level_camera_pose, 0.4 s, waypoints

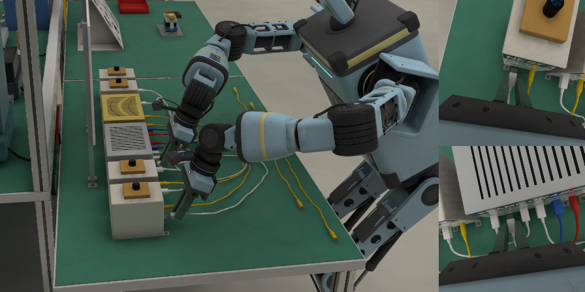R -112 817 1524, -42 91 -8, -18 0 98, 15. L -57 817 1268, -41 91 -9, -21 1 98, 15. Base. Camera 868, 2 45 89, 100 -5 0
R472704631458591492482500598015 L486704567459591491479501598015 B500500500

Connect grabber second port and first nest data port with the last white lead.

R471704631459591492481500598000 L485704567459591491480501598000
